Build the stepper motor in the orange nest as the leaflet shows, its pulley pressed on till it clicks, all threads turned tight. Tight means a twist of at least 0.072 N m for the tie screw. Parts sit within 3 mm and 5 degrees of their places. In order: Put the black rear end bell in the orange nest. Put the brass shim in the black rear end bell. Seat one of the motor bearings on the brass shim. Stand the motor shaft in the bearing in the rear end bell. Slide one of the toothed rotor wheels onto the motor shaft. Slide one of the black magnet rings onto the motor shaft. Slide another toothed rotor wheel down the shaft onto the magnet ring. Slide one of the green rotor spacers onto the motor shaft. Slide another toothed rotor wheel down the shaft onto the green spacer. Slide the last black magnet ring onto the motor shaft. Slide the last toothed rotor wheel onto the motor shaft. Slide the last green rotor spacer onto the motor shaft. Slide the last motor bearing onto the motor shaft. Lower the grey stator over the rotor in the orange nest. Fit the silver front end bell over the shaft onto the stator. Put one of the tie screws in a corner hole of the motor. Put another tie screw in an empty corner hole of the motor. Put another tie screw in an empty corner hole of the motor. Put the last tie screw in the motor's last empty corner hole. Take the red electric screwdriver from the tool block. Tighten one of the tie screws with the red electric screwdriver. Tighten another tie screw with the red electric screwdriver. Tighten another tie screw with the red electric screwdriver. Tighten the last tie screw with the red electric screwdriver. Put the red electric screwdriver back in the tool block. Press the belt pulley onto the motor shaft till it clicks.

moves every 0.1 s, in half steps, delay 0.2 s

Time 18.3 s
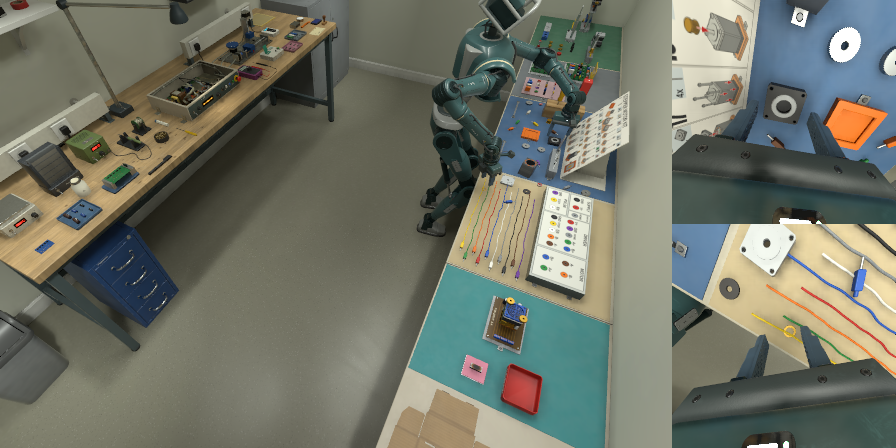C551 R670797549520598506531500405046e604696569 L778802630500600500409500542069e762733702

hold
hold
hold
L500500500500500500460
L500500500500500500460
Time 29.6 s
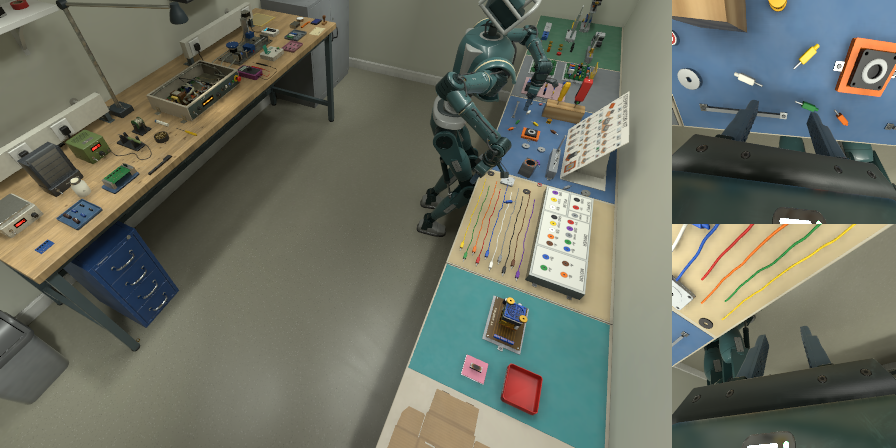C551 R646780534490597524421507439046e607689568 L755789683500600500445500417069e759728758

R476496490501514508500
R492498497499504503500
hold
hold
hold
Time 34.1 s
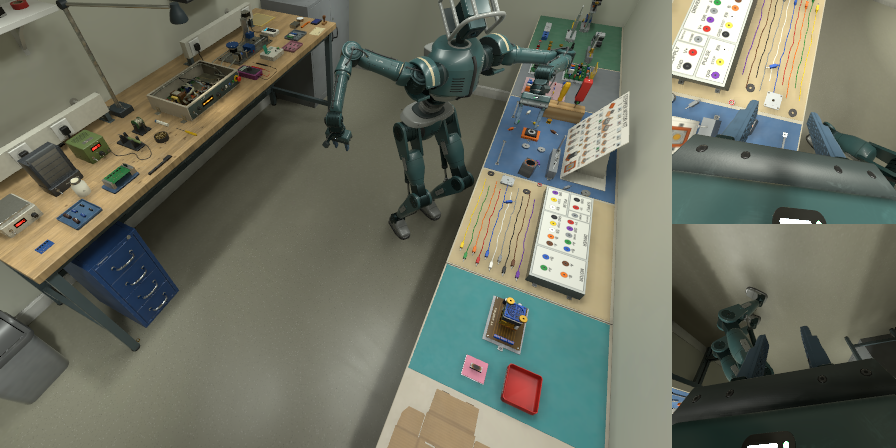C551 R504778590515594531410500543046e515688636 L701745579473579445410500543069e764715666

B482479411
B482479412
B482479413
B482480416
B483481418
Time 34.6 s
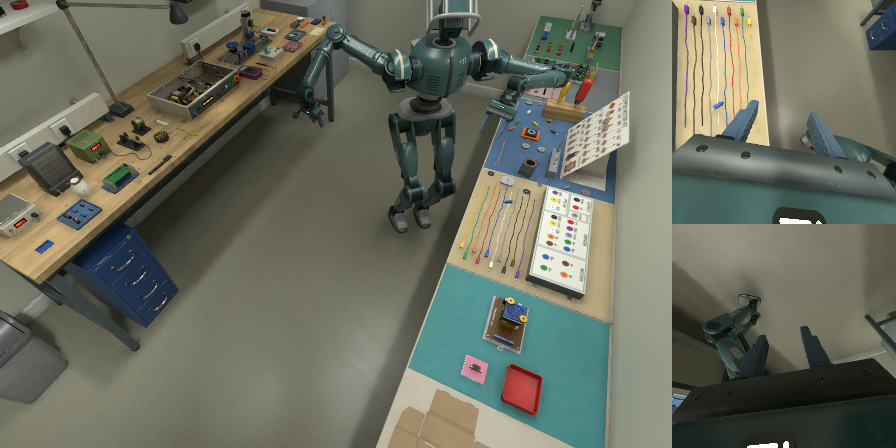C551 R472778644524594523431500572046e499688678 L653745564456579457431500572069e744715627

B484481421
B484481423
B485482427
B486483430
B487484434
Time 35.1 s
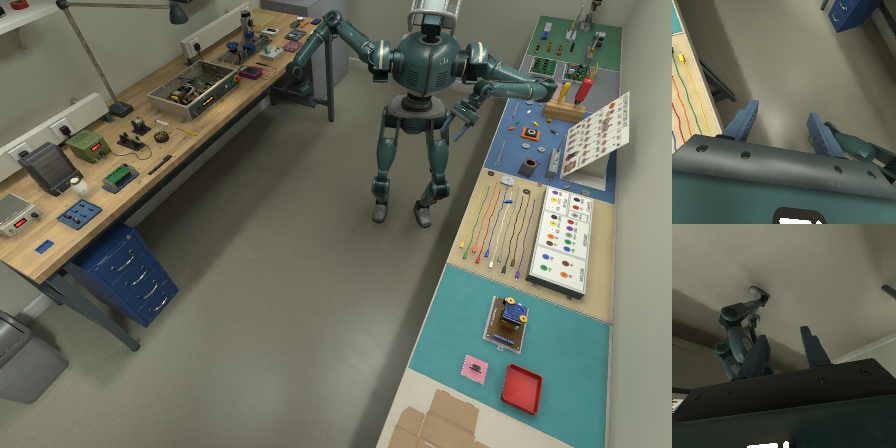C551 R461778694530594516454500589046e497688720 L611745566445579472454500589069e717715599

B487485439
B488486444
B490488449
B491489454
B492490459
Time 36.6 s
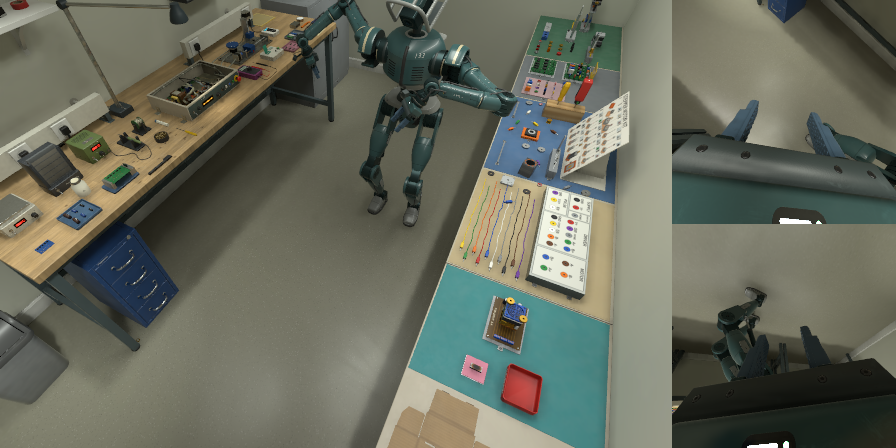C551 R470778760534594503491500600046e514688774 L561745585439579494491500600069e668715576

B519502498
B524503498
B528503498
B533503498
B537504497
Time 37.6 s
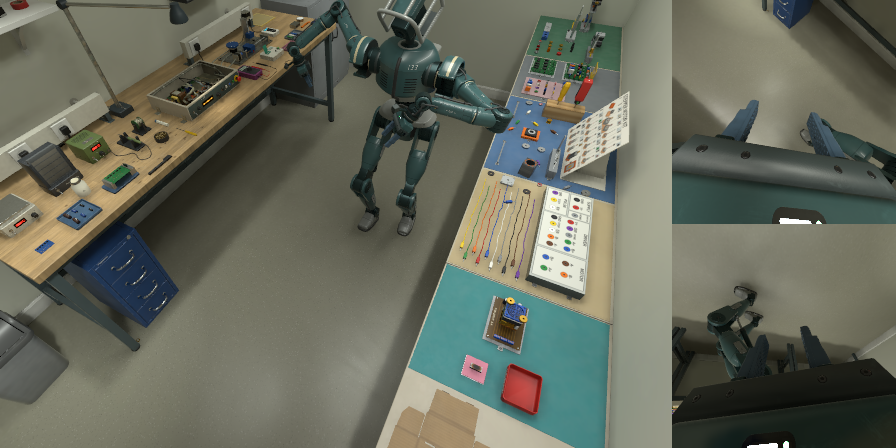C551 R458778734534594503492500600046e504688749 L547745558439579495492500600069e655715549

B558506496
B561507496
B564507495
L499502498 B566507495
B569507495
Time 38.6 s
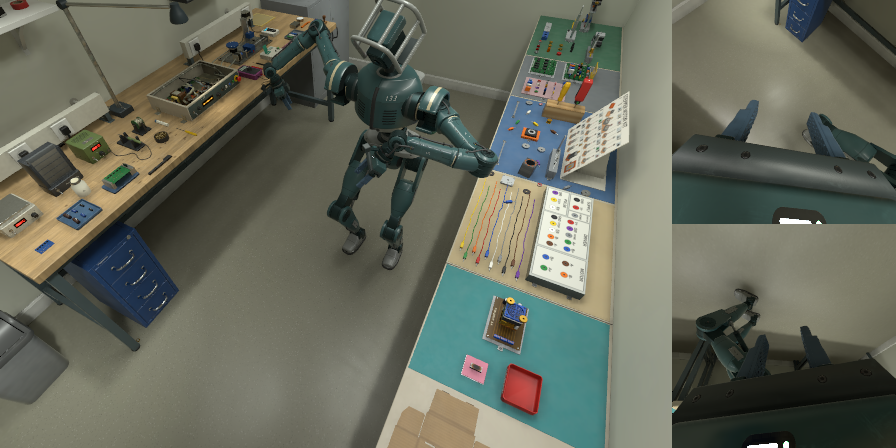C551 R434778681534594502495500600046e479688693 L517745502438579497496500600069e623715487

B578508495
B578508495
B579509495
B578509494
B578509494
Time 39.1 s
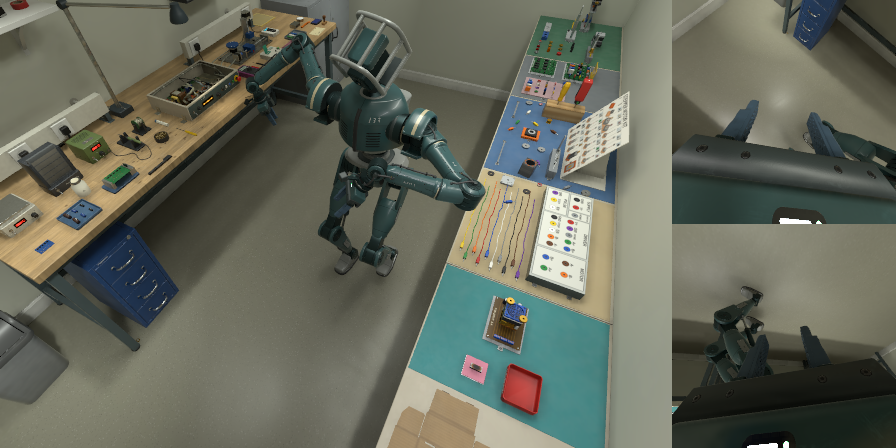C551 R415778644534594501498500600046e463688658 L495745463438579499498500600069e603715450

B578508494
B577508495
B576508495
B575508495
B574508494
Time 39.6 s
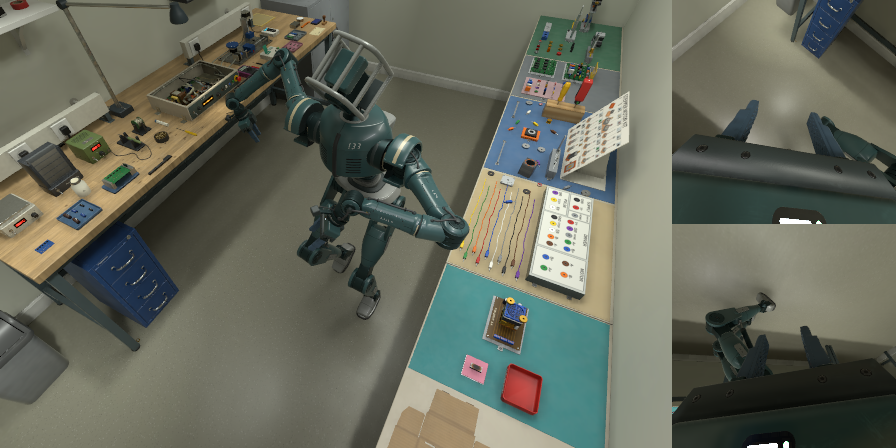C551 R398778610534594500500500600046e445688623 L474745428438579500500500600069e581715412

B571507494
B569507495
B567507496
B565507496
B562507495
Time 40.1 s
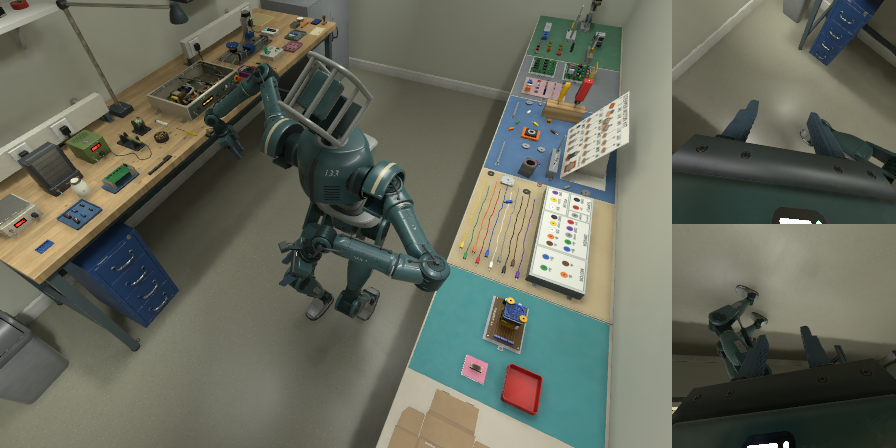C551 R381778580534594500501500600046e429688592 L453745396438579501502500600069e560715378

B559507495
B556506496
B552506497
B549505497
B545505496
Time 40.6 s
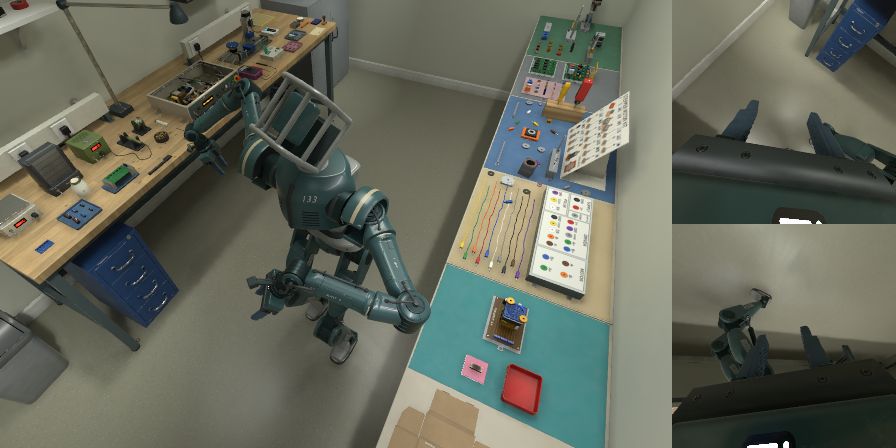C551 R367778554534594499503500600046e414688565 L436745369438579502503500600069e543715349

B542504497
B537504497
B533504498
B529504498
B525503498
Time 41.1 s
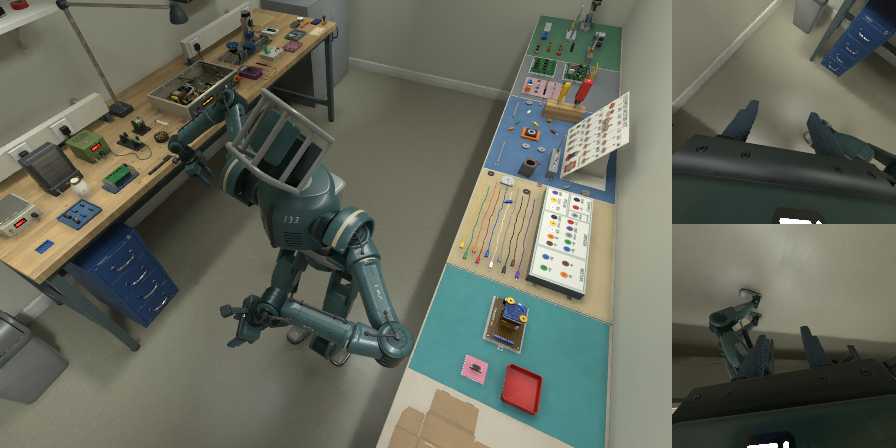C551 R357778538534594499504500600046e404688546 L425745352439579503504500600069e529715329

B520502498
B516501499
B511501500
B507501500
hold
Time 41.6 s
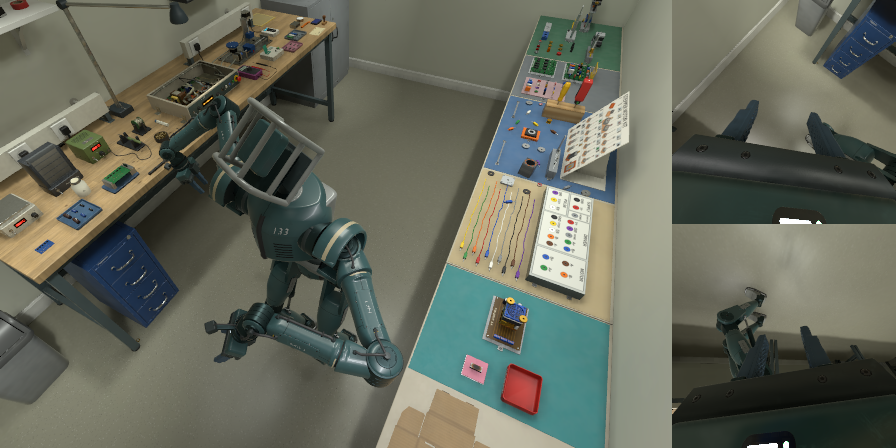C551 R352778528534594499505500600046e398688536 L418745342439579503505500600069e522715318

hold
hold
hold
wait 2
R496500500
R488502498503498501500
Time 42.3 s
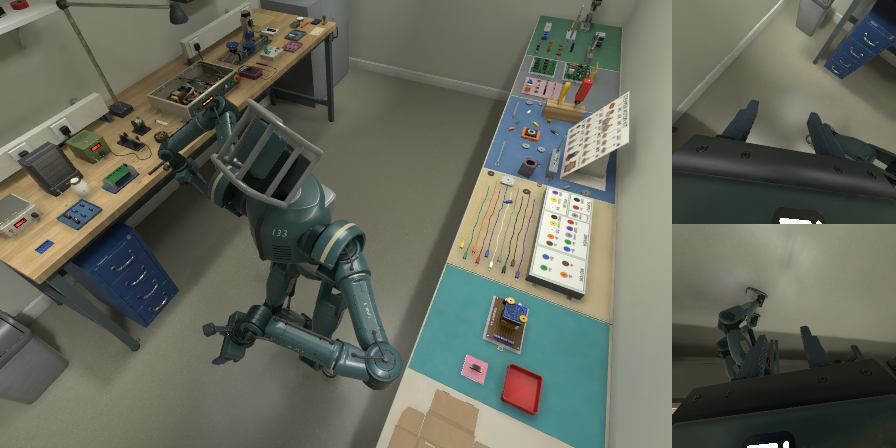C551 R351778527534594498505500600046e397688534 L417745341438579503505500600069e521715316

R477502497506496504500e480494493
R467504494509494505500e469490489
R456508492511494506500e459488485
R447514487512492508500e449494482
R440518480513490510500e443496478
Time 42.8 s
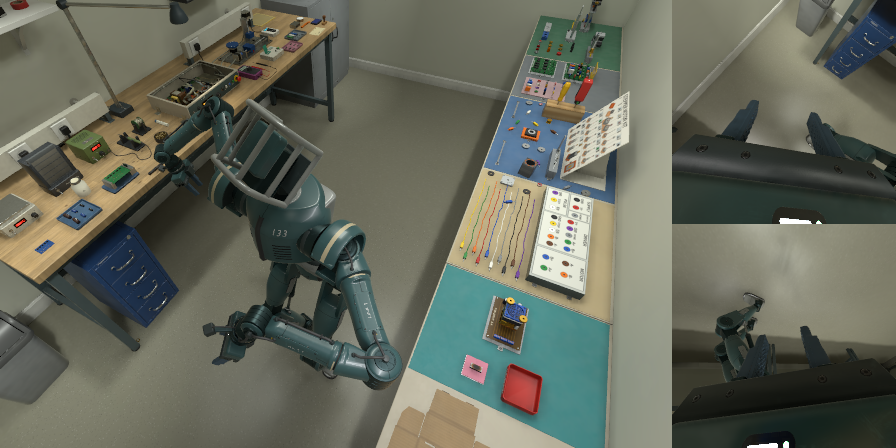C551 R346779526531595504502496600046e393687533 L417745341438579503505500600069e521715316

R435524473511488511500e435500473
R430534462511488511500e428504467
R428548452509486511500e422516463
R432562441505486513500e422522459
R440574429503486512500e423532456
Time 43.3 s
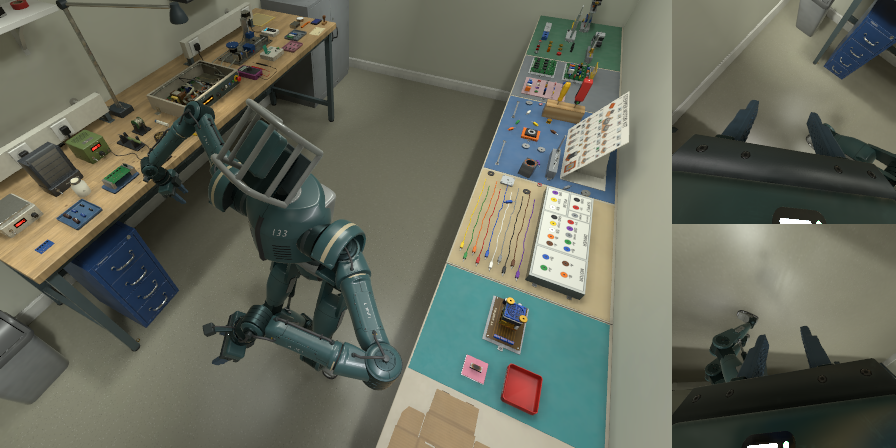C551 R331784520523596515494486599046e377687527 L417745341438579503505500600069e521715316

R453590418498486512500e424546453
R469606409493488509500e429564454
R491620404490492506500e438574454
R510630398487496505500e450586458
R527636398484500504500e462598461
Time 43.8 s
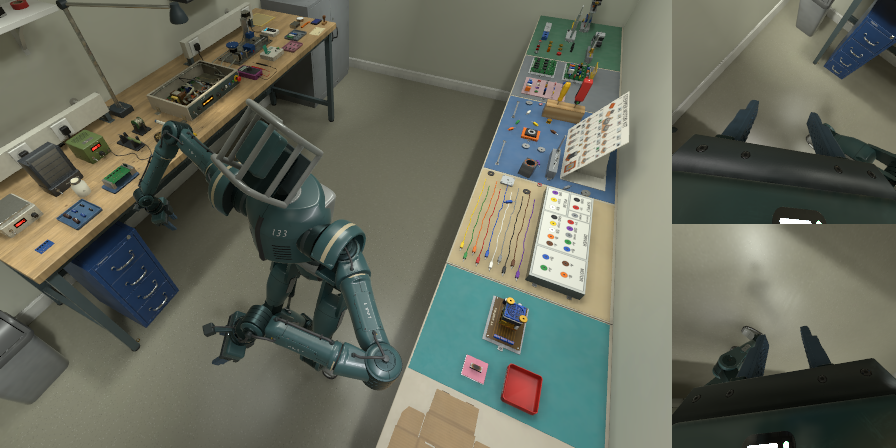C551 R317808498512598517484485598046e357698515 L417745341438579503505500600069e521715316

R537634396482506503500e477608464
R541624396483514505500e493612473
R547618400483522505500e509614479
R552610407483528505500e524614484
R556602416483534505500e539610490
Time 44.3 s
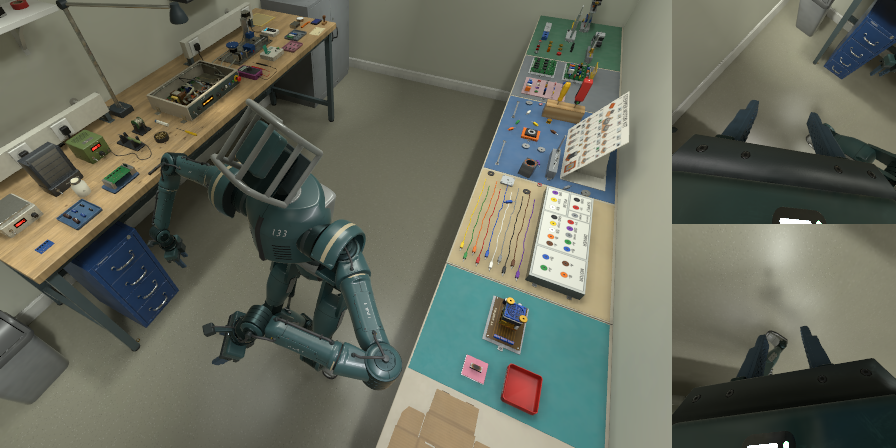C551 R325842471509600502490499599046e348724505 L417745341438579503505500600069e521715316

R565596432484542504500e552606496
R566588445486548502500e562598498
R565578454488554498500e574592500
R561564464492560497500e581582503
R558556478496564495500e586572503
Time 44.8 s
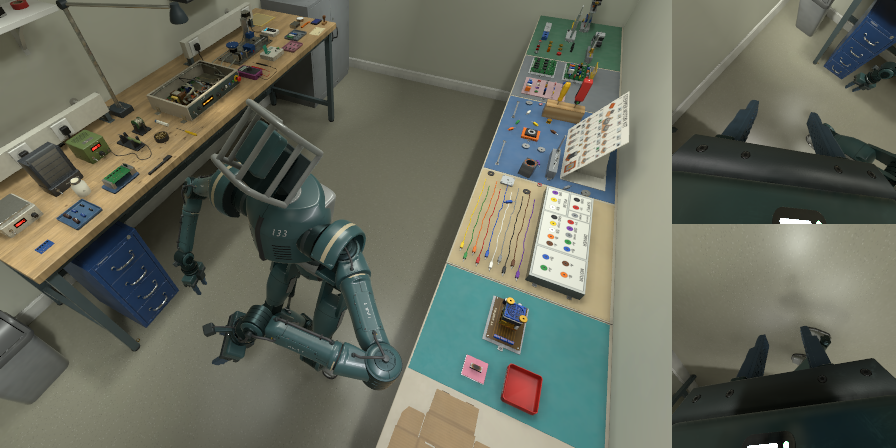C551 R339866454506599487521512597046e359753503 L417745341438579503505500600069e521715316

R552550496498566496500e588562504
R550546512502566495500e590552504
R551544529504566494500e590544504
R551540539507564495500e588534503
R552536552511560495500e585526502
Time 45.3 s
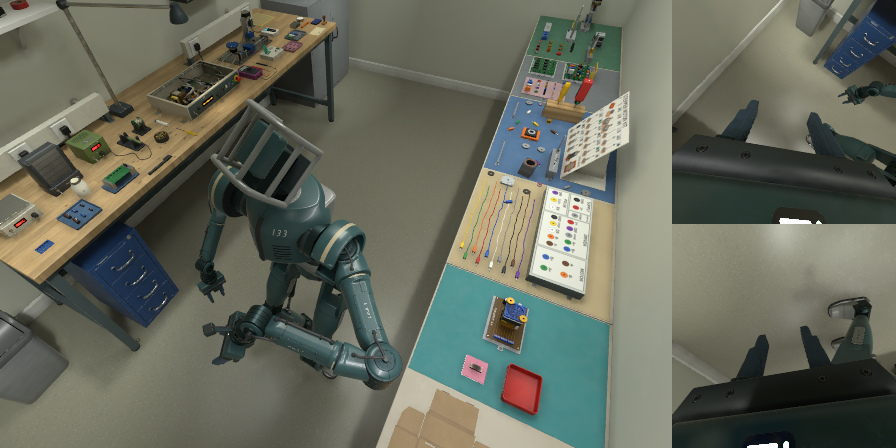C551 R355882451501598482575512565046e381771503 L417745341438579503505500600069e521715316

R550532557511556495500e581520501
R550528559511550495500e572514501
R549524560512546497500e563508500
R547518556512540497500e556506499
R542514550512532497500e548504500
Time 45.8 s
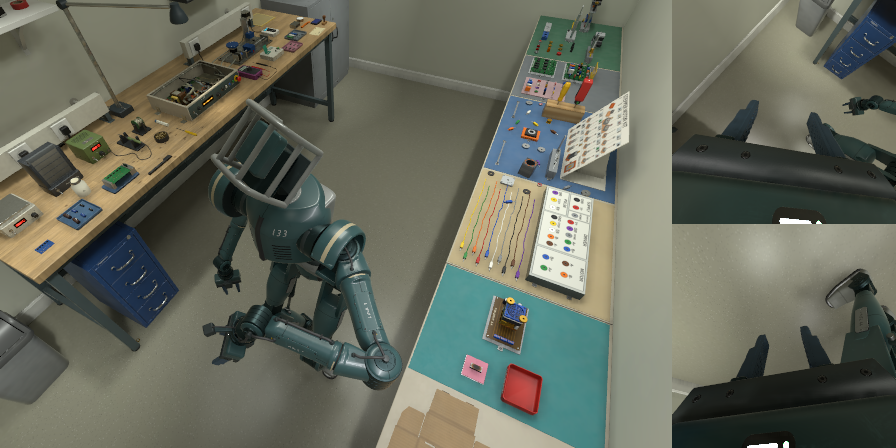C551 R369890465499600491598503521046e402777504 L417745341438579503505500600069e521715316

R535512542509526496500e539502499
R524508531506520500500
R517504519504512500500
R508502508502504499500
R501500502
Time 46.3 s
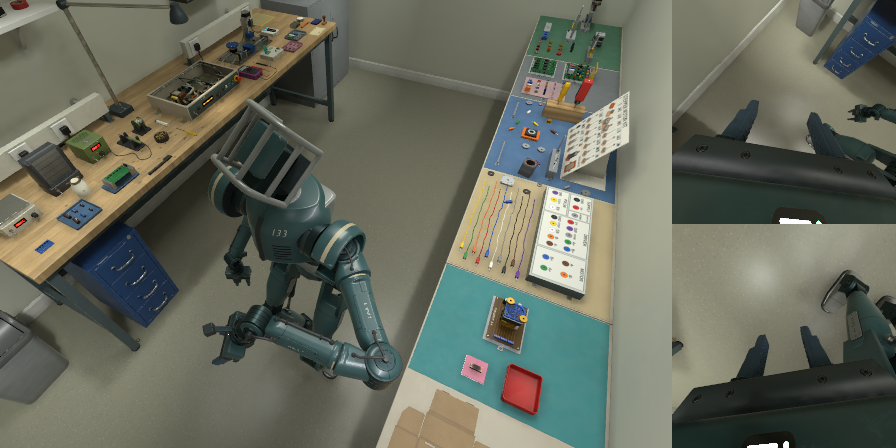C551 R378894476500600499600500496046e414778503 L417745341438579503505500600069e521715316

hold
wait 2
B500499500
B502497501
B505493502
B507489503
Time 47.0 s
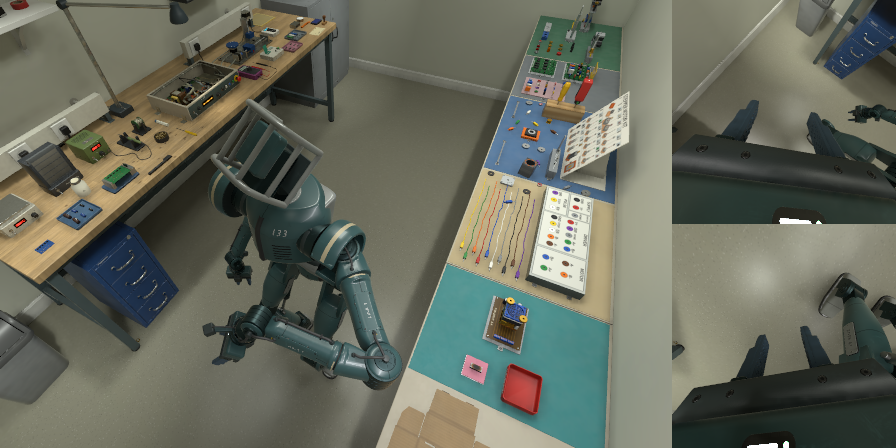C551 R379894477500600500600500495046e415778504 L417745341438579503505500600069e521715316

B510485504
B512482505
B514479506
B516476507
B518473508
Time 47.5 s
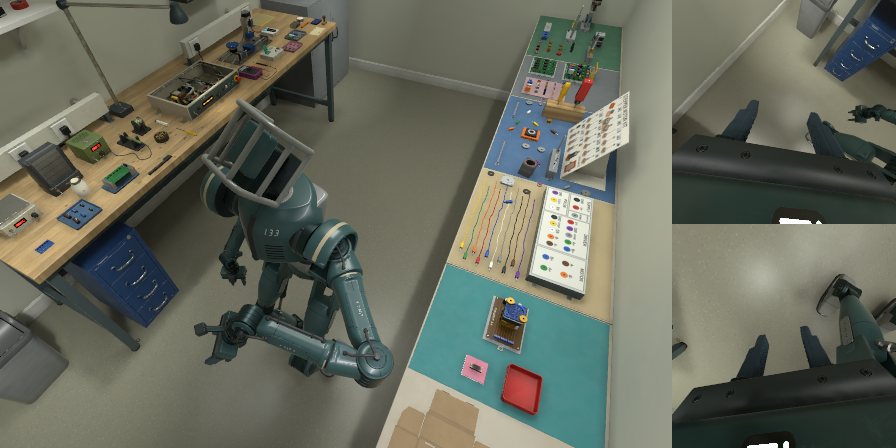C551 R371894476500600500600500497046e407778503 L411745341438579502504500600069e515715318

B520471508
B521468508
B523466509
B524464510
B525463511
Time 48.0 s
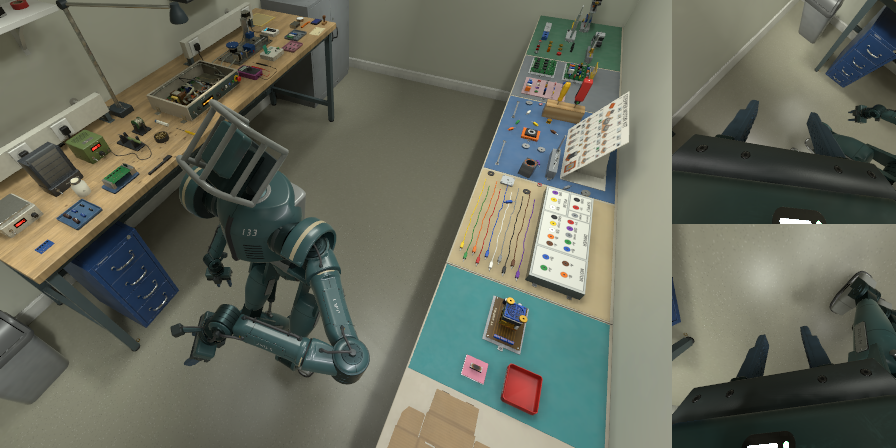C551 R353894475500600500600500499046e388778503 L397745340438579501501500600069e502715320

B526461511
B527460511
B527460511
B527460512
B528459512
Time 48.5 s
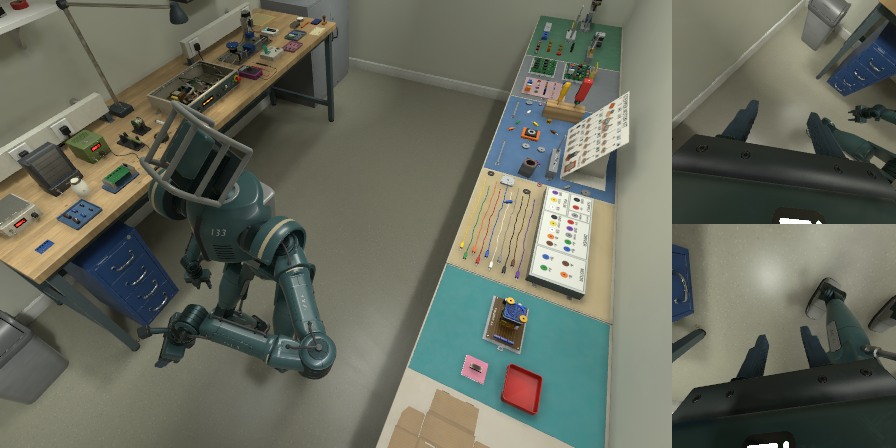C551 R330894472500600500600500503046e362778501 L379745339438579498498500600069e483715323

B527459511
B527460511
B526462511
B525463511
B524464510
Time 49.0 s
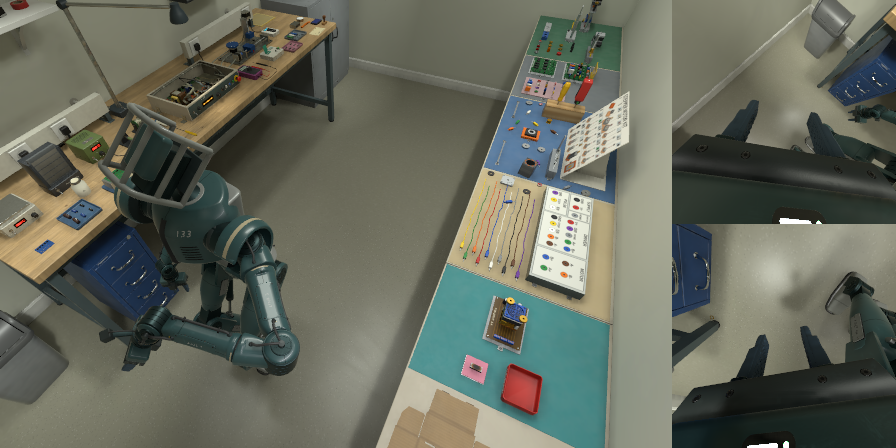C551 R301894468500600500600500507046e334778499 L355745337439579496493500600069e462715326

B523466509
B521469508
B519471508
B517473508
B516476507
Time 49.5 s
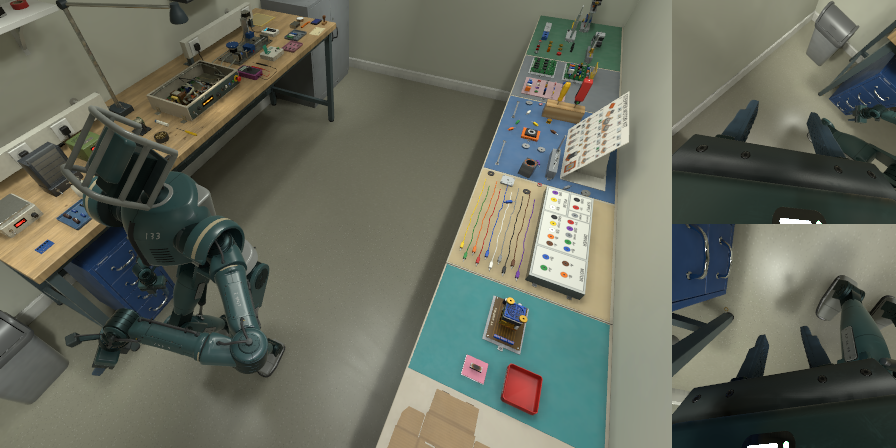C551 R278894463500600500599500511046e310778495 L337745334439579493490500599069e444715327

B514480506
B512483505
B509486504
B507489503
B504493502
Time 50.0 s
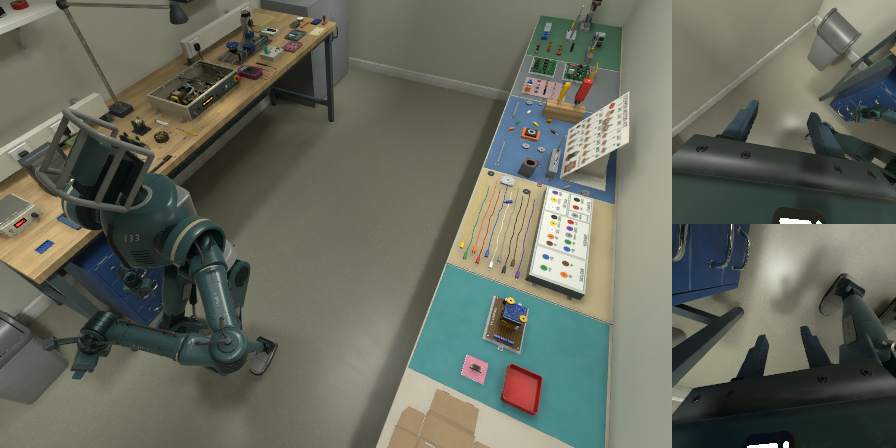C551 R263894460500600500599500513046e294778492 L325745332439579492487500599069e432715327

hold
hold
hold
hold
hold
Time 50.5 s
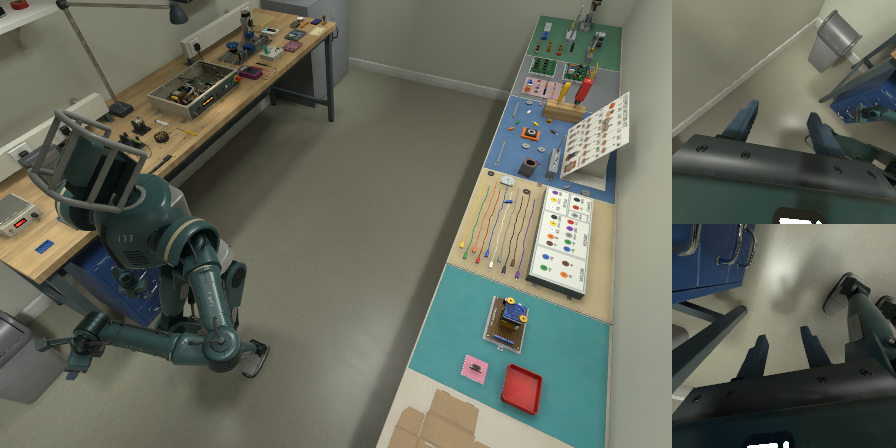C551 R259894459500600500599500514046e290778492 L322745332439579492486500599069e429715328

hold
R500506500 L500506500
R500512500e500512500 L500512500e500512500
R500520500e501522502 L500520500e500522500
R500526500e502528504 L500526500e500528500
R500532500e501534502 L500532500e500532500
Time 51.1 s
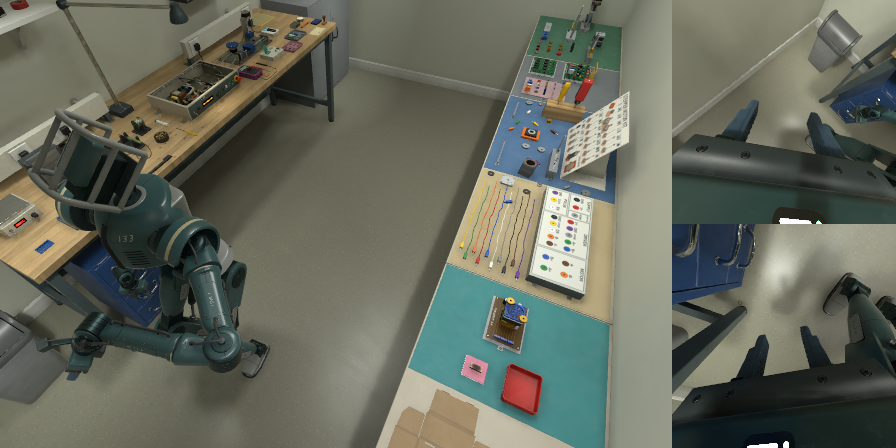C551 R260895459500600500599500514046e290779491 L322746332439579492486500599069e429716328

R500538500e500540500 L500540500e500540500
R500546500e499544498 L500546500e500544500
R500552500e497548493 L500552500e500548500
R499552498e497548493 L500552500e500548500
R500548500e498546496 L500548500e500546500
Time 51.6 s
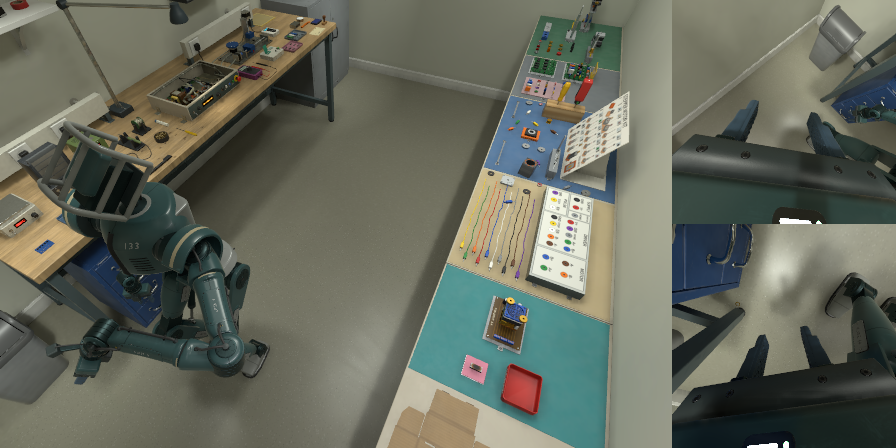C551 R260904459500600500599500514046e290788491 L322755332439579492486500599069e429725328

R500542500e500544500 L500542500e500542500
R501542502e501542502 L500542500e500542500
R500542500e501542502 L500542500e500542500
R500544500e500544500 L500544500e500544500
R500544500e500544500 L500544500e500544500
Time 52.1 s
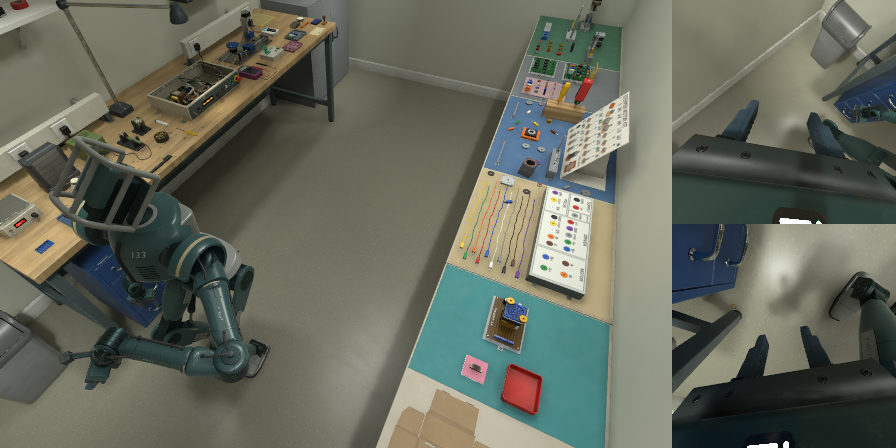C551 R259915459500600500599500514046e290800490 L322767332439579492486500599069e429737328

R500546500e499544498 L500544500e500544500
R500544500e500544500 L500544500e500544500
R500544500e500544500 L500544500e500544500
R501542502e501542502 L500544500e500544500
R500542500e501542502 L500542500e500542500
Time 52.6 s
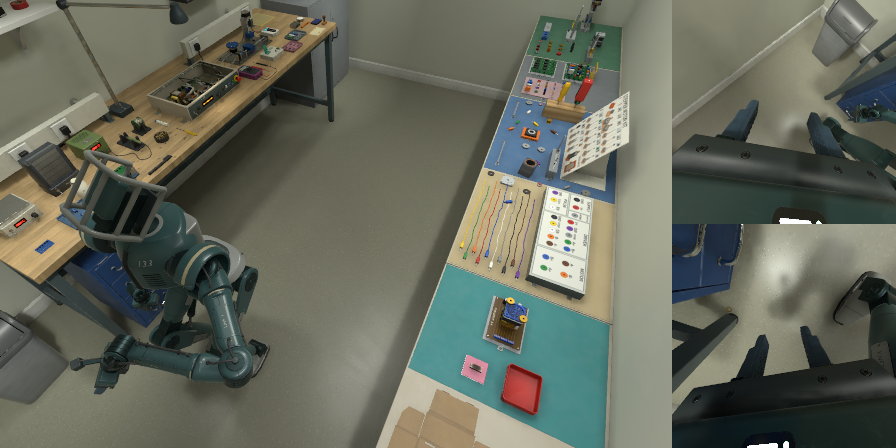C551 R259927459500600500599500514046e290812490 L322778332439579492486500599069e429749328

R500544500e500544500 L500544500e500544500
R500544500e500544500 L500544500e500544500
R500542500e500542500 L500542500e500544500
R500540500e501542502 L500540500e500542500
R500540500e501542502 L500540500e500542500
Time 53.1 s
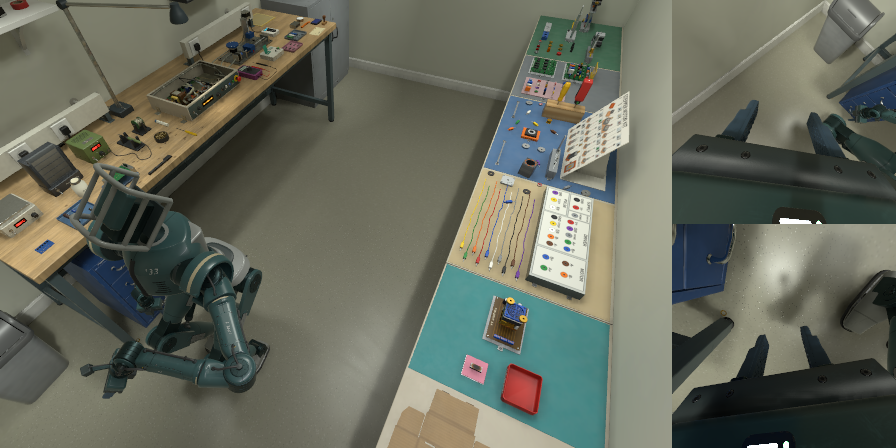C551 R259940459500600500599500514046e290823490 L322791332439579492486500599069e430760328

R500544500e499544498 L500544500e500542500
R500544500e499544498 L500544500e500542500
R500542500e500542500 L500542500e500542500
R500540500e501540502 L500538500e500542500
R500542500e500542500 L500542500e500542500
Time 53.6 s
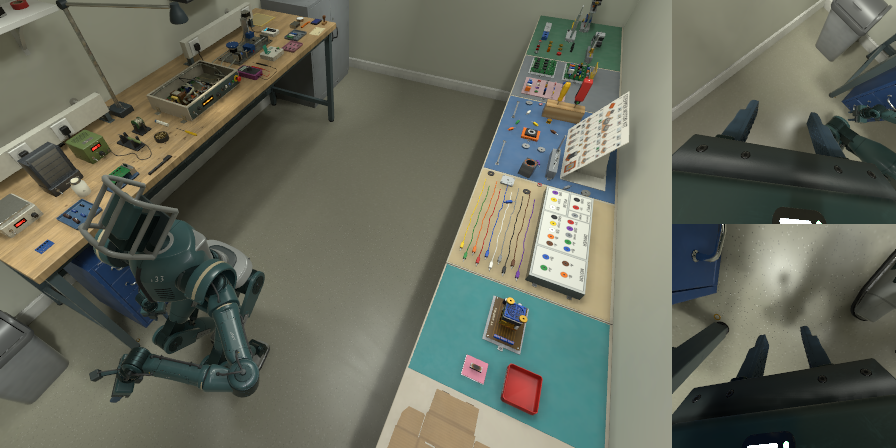C551 R259951459500600500599500514046e290834490 L322802332439579492487500599069e430771328

R500540500e501542502 L500542500e500542500
R500542500e501542502 L500542500e500542500
R500542500e500542500 L500542500e500542500
R500544500e499544498 L500544500e500542500
R500542500e500542500 L500542500e500542500
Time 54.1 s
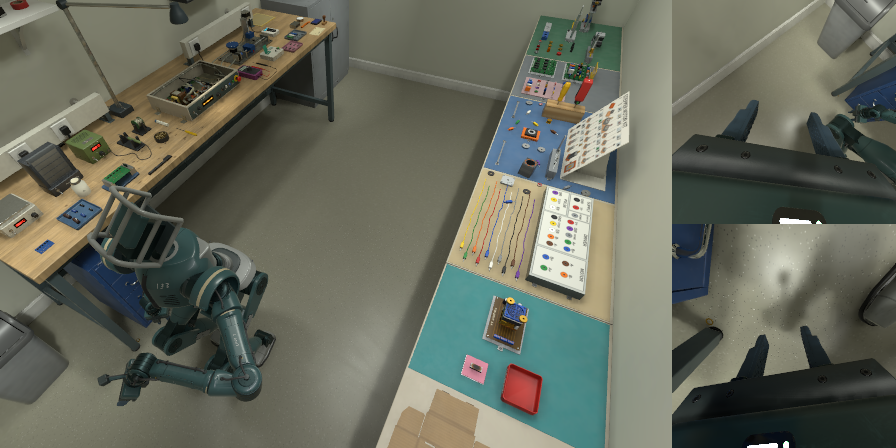C551 R260960459500600500599500514046e290845491 L322811332439579492487500599069e429782328

R500542500e500542500 L500542500e500542500
R500542500e500542500 L500542500e500542500
R500542500e500542500 L500542500e500542500
R500542500e500542500 L500542500e500542500
R500540500e501542502 L500540500e500542500
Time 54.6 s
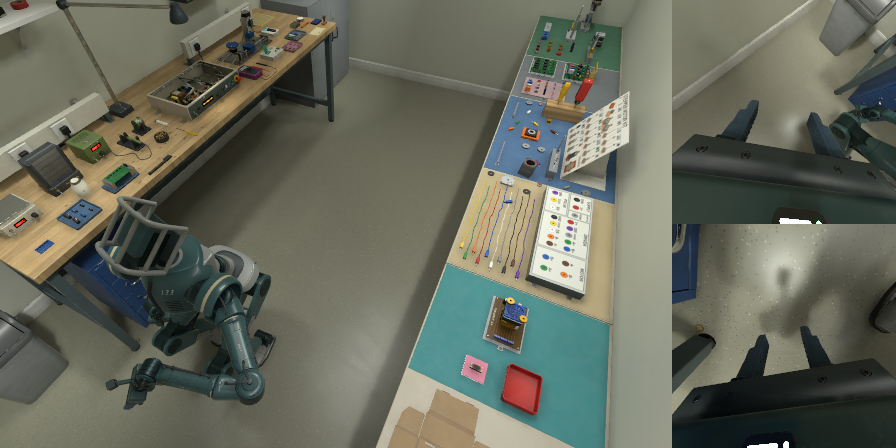C551 R260972459500600500599500514046e290856490 L322824332439579492486500599069e429793328

R500540500e501542502 L500540500e500542500
R500538500e502540504 L500538500e500542500
R500534500e500538506 L500534500e497538499
R498528501e501532508 L500528500e497532499
R500520500e500522504 L500520500e499522498
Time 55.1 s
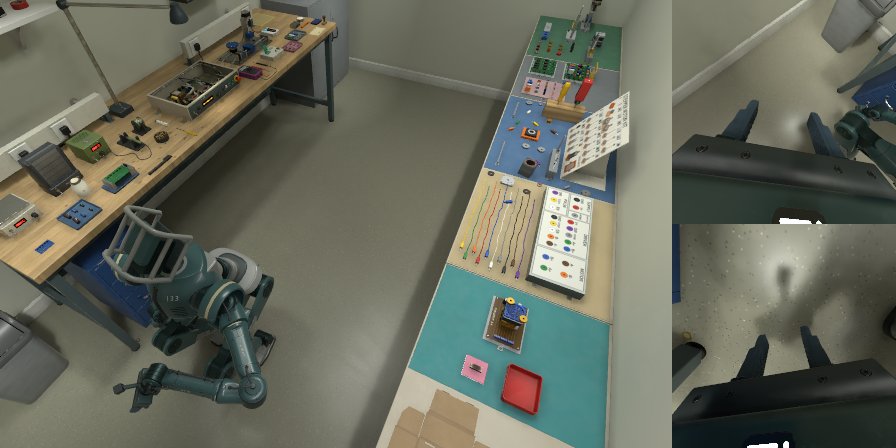C551 R260983459500600500599500514046e290867491 L322834332439579492486500599069e429804328

R500512500e501512502 L500512500e500512500
hold
hold
hold
hold
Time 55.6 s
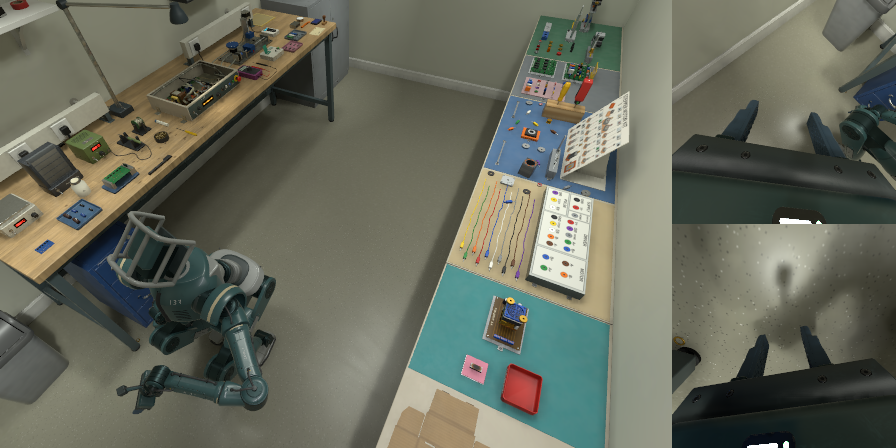C551 R259987459500600500599500514046e290872492 L322839332439579492487500599069e429809327

hold
B501498500
B505492500
B511483500
B517476500
B520470500
B521468500
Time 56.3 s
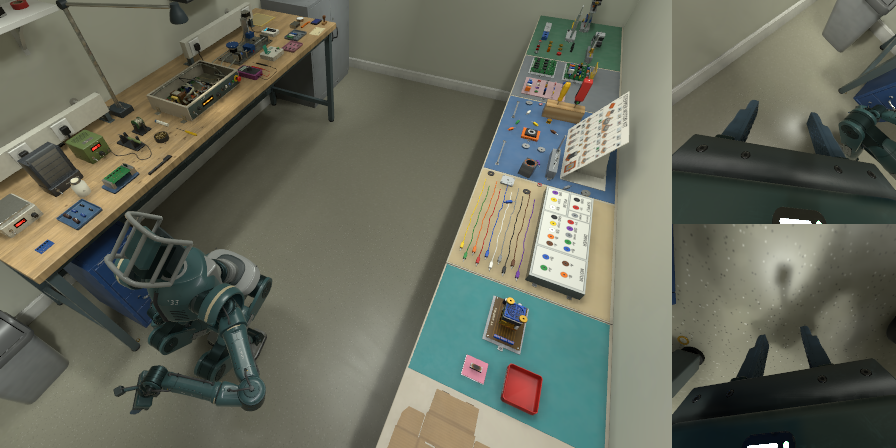C551 R256987459500600500599500514046e286872492 L319839332439579492486500599069e426809327

B521468500
B519471500
B516476500
B511483500
B506491500
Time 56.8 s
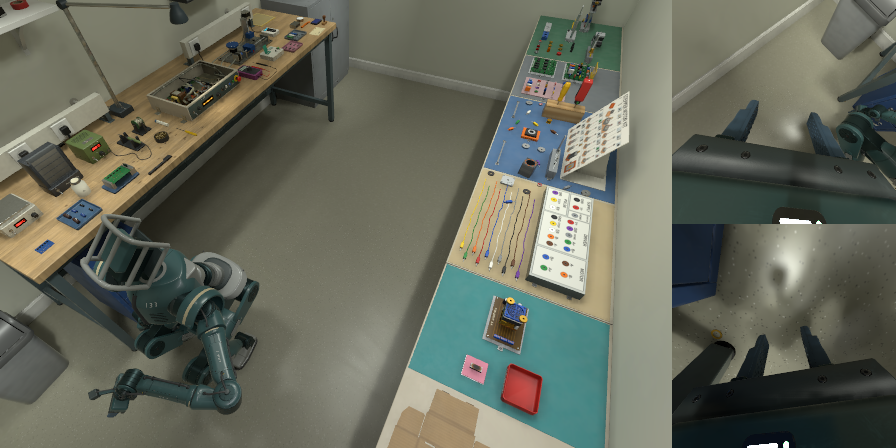C551 R237988456500600500599500514046e268872489 L300839330439579492486500599069e407809325

hold
hold
R494508500500500500540 B500500500
R489518500500502500540
R483526501500502500540
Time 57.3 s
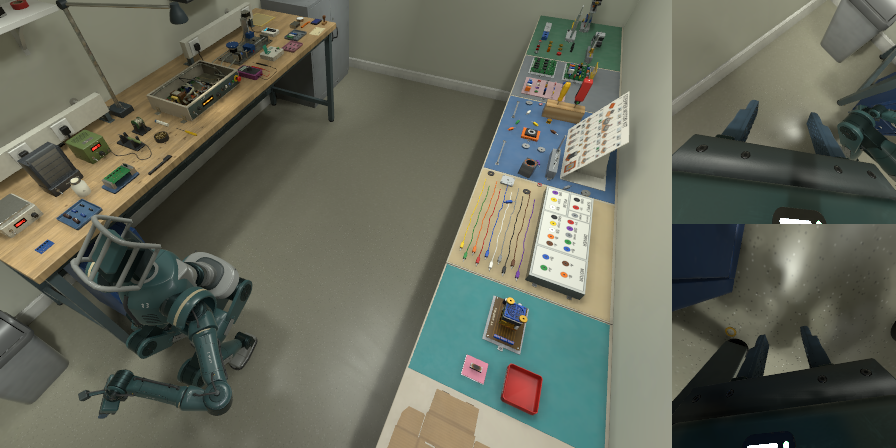C551 R231988456500600500599500514046e262872489 L294839329439579492486500599069e401809324

R484530502500502500540
R481532501500502500540
R484532502500502500536
R481530501500502500500
R482530503501502502500
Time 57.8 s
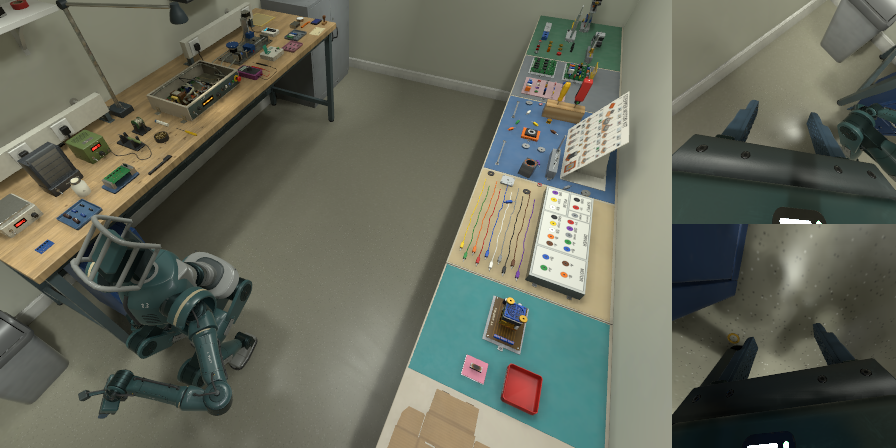C551 R228994456500600500599500512083e258875482 L294839329439579492487500599069e401809324

R483528501501502502500
R487524501500502500500
hold
R496504502
hold
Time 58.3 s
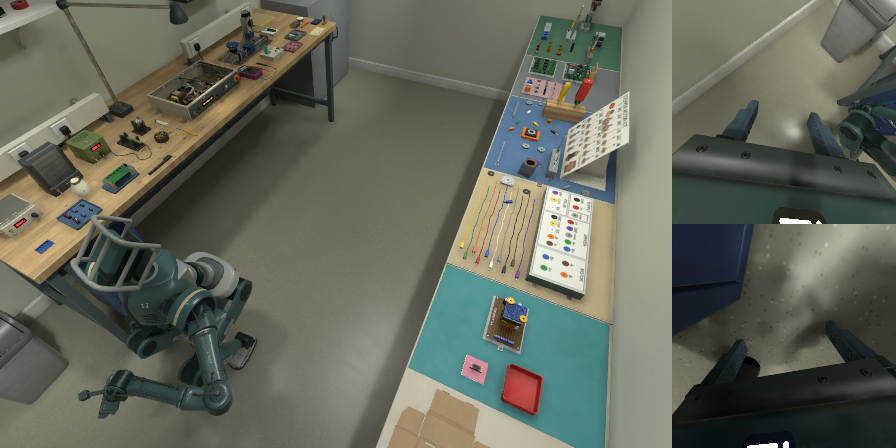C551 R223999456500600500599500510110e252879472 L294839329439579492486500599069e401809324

hold
hold
hold
R496502500
R494504500
R491506499
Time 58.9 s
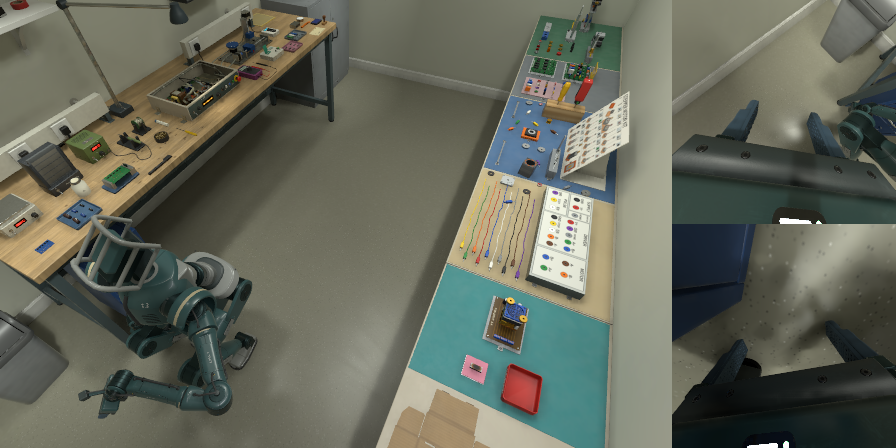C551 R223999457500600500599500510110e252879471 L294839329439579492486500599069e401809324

R494506500
R495504498
R497504499
R498504501
R500504500
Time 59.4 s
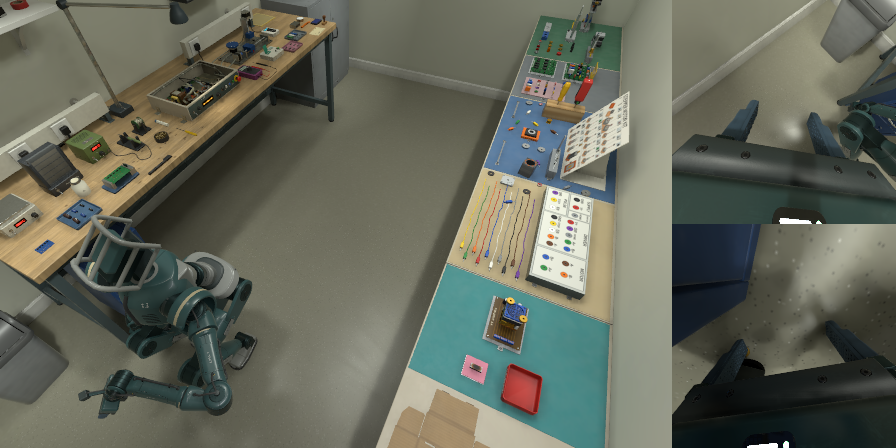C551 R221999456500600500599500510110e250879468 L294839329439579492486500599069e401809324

R500500500
hold
hold
hold
hold
hold
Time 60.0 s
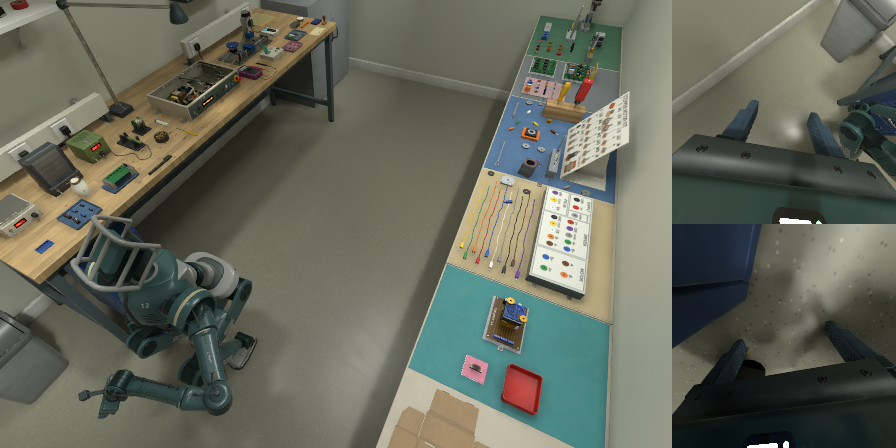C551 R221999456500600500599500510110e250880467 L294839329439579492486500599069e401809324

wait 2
R500502500502500499500
hold
R503502501
R504502500
R509502501
R513502501
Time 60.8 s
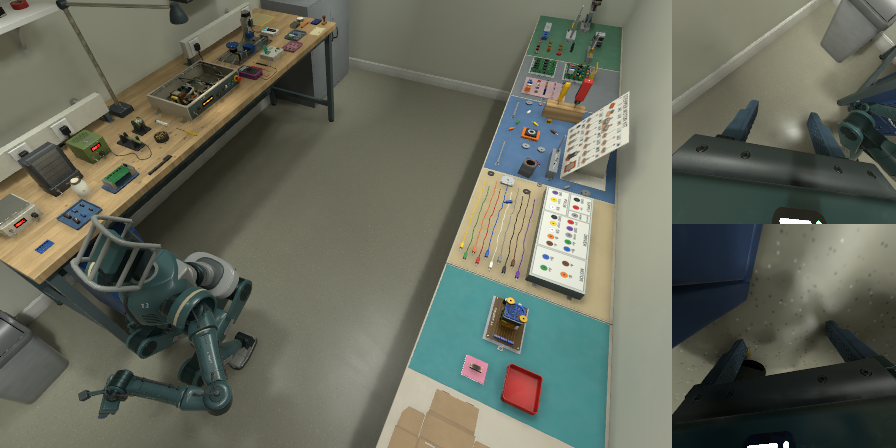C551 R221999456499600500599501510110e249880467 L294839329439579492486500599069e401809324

R516502502e498496510
R519502503e496496510
R519502503
R519502503
R519502503
